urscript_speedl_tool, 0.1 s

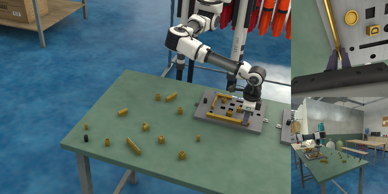R 433 886 1094, 0 100 1, 37 -1 93, 11. Base. Camera 927, 1 57 82, 100 -1 0

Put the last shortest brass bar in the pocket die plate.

speedl(in_tool([0.002, 0.000, 0.024, 0.00, 0.00, 0.00]), a=5)
rq_move(255)
set_base([0.000, 0.000, 0.00])
